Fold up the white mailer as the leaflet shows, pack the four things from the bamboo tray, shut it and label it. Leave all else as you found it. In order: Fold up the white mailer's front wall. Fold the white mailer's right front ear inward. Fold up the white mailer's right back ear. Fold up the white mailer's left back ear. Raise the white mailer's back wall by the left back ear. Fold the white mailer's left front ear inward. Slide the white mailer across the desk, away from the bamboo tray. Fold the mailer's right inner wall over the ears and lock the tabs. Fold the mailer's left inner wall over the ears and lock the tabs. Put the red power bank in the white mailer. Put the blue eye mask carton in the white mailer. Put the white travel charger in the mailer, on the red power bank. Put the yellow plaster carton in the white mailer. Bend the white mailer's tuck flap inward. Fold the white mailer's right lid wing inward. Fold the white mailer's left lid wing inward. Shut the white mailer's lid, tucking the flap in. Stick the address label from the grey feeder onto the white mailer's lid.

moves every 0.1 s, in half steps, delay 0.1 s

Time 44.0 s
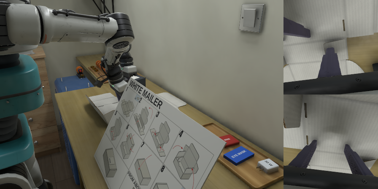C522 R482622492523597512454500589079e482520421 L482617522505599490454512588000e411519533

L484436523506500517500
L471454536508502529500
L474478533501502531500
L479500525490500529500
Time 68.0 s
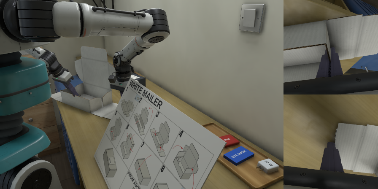C522 R479622487499600501420499560000e509517429 L405621549529588538420500560002e323521532

R488470509518500525500
R486466509521500528500
R483462513524500529500
R480458516525498531500
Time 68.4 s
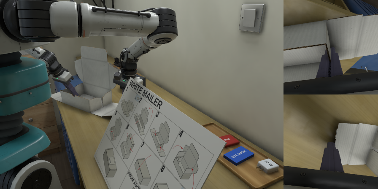C522 R478617488486598510422483560000e514517417 L405621549529588538420500560002e323521531

R477454517521498528500
R475454520517500523500
R472454523514500520500
R469456525513500518500
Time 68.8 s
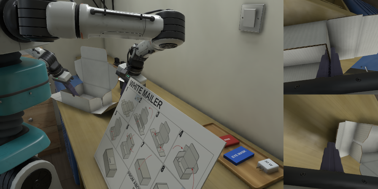C522 R474606491465590527428456554000e517518406 L405621549529588538420500560002e323521531

R463458527512500515500
R461460527509500512500
R462468529505500509500e497492520
R471476524
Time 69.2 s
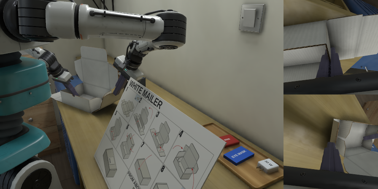C522 R467597496456583534434444550000e518518405 L405621549529588538420500560002e323521531

R507486495497500497500
R543500467492500490500
R564532454487500483500
R567566451486500480500
